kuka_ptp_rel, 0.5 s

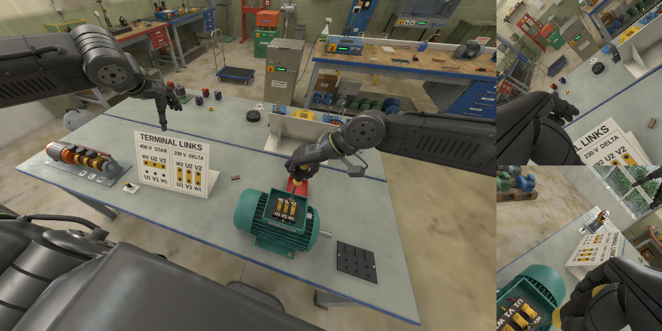R joints 106 35 -109 108 115 -45 -32, 447 -21 415, 4 -5 -100, -5 100 -5, 22, tips 12 21 104, 17 53 105, 3 59 105, -11 50 101, -23 53 91. L joints 8 109 4 124 84 -64 53, 444 369 528, 0 0 -100, -98 -21 0, 81, tips 13 10 103, 18 -89 104, 3 -90 105, -11 -90 102, -24 -88 86. Torso joints 936. Base. Camera 127 25 802, 61 21 -77, 33 -94 0

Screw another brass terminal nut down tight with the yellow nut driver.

R: PTP_REL {A1 -4.34, A2 -5.39, A3 4.73, A4 -11.03, A5 9.09, A6 -17.88, A7 -29.13}
R: GRIP(7.5)
L: PTP_REL {A1 -0.02, A2 0.17, A3 0.18, A4 0.31, A5 -0.01, A6 -0.08, A7 0.36}
